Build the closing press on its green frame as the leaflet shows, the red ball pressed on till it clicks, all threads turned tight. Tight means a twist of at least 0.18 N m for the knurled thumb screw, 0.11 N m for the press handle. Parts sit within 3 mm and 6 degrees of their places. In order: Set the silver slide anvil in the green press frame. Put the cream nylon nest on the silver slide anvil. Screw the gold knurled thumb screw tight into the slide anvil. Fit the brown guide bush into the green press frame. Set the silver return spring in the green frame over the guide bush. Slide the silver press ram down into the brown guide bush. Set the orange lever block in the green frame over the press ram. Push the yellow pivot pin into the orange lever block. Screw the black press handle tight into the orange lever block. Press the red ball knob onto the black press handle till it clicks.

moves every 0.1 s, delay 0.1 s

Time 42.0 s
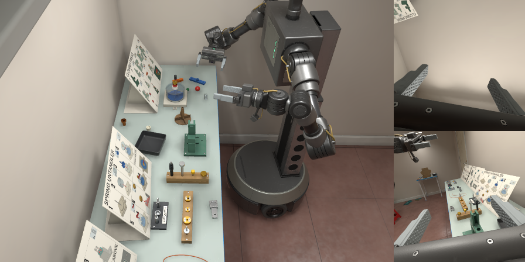C545 R520758621481507402402494519110e542793736 L525714519407507535465463414110e625759493

hold
Re496493507
Re489483516
Re485473523
Re484470523
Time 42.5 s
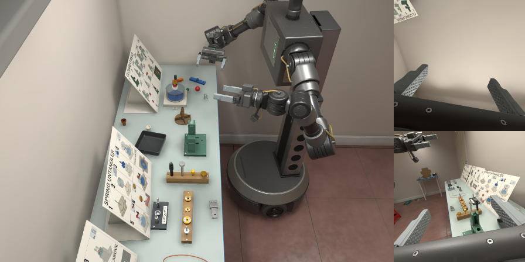C545 R520758620481507402402494519110e540790739 L525714519407507535465463414110e625759493

Re484468521
R501499500
R501499500
hold
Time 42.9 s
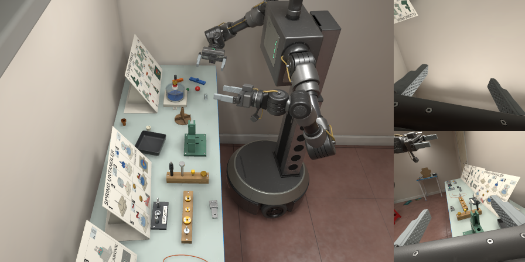C545 R520757620481507402402494519110e538785742 L525714519407507535465463414110e625759493

hold
R500500500
hold
L500499501 B500500505
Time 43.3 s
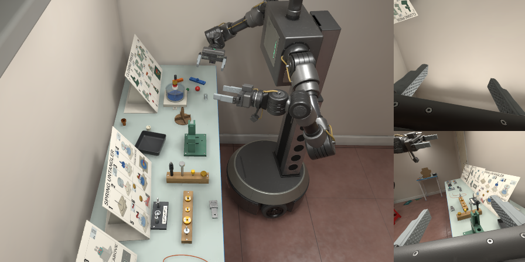C545 R520757620481507402402494519110e537785742 L525714519407507535465463414110e625759493

B500500513
B500500523
R501500498 L502500498 B500500532
B500500541
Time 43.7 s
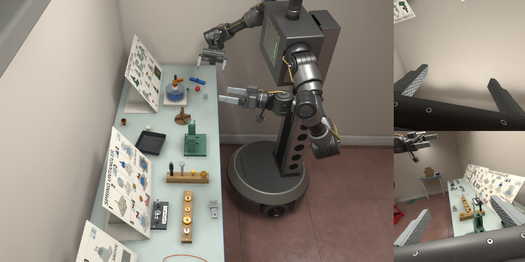C545 R522757616485507401401494515110e535785739 L531714515405507531468463413110e630759493

B500500549
B500500556
L501500500 B500500564
B500500569
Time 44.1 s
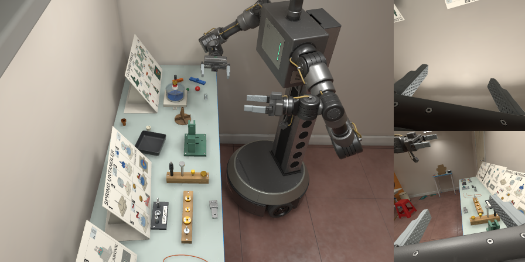C545 R528757600500507400400495500110e523786725 L552714502402507517482463409110e652759495

R501499499500499500500 B500500575
B500500579
B500500582
B500500583
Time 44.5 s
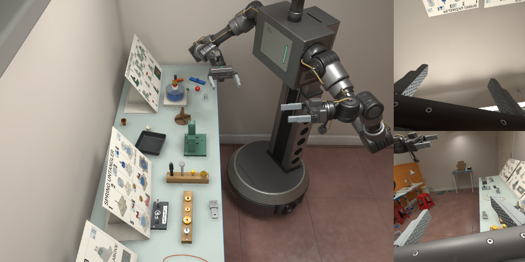C545 R541757578522507403403495477110e509785700 L586714488400507495502463407110e684759503

L501499501 B500500585
R500500501 B500500586
B500500584
B500500581
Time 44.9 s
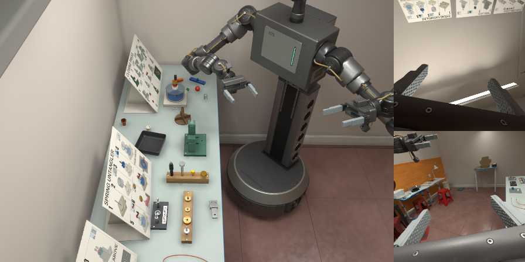C545 R561757559546507411411495454110e500785669 L627714483405507471525463411110e718759521

B500500580
B500500574
B500500569
L499500500 B500500563
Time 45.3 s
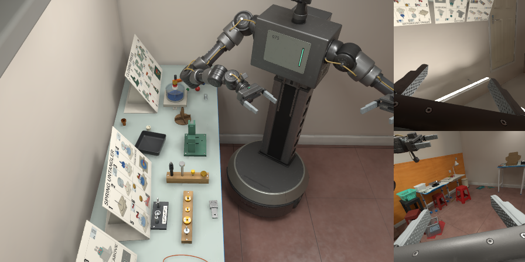C545 R583757546564507424424495435110e498785639 L665714487414507450544463418110e744759545

B500500555
B500500548
L498499500 B500500540
R498500501 B500500532
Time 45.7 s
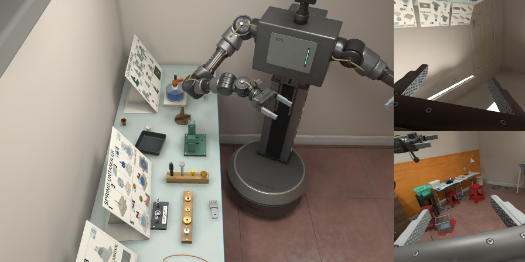C545 R599757540575507435435494424110e502785618 L689714494422507437556463426110e760759566

B500500523
L499500500 B500500513
R498500500500501500500 L498500500
hold
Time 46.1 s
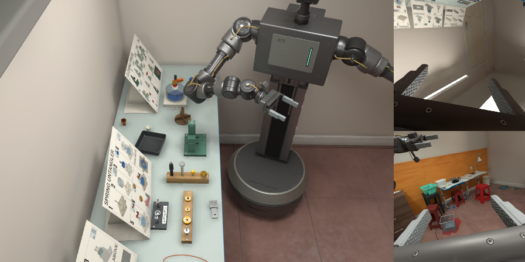C545 R606757539579507439440494421110e504785609 L698714498426507433561463430110e766759575

R499500500
hold
hold
hold
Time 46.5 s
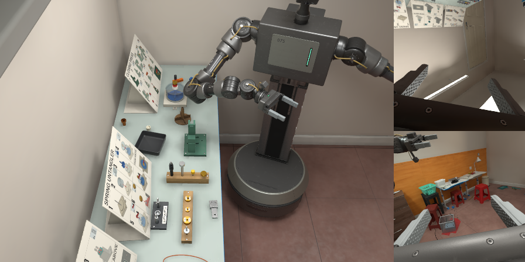C545 R605757539579507439439494421110e504785609 L697714498426507433561463430110e766759575

R500496500e500497500 L500496500e500497500
R499489500e500490500 L500489500e500490500
R499481500e500481500 L500481500e500481500
R500474501e499475498 L500474501e501475499
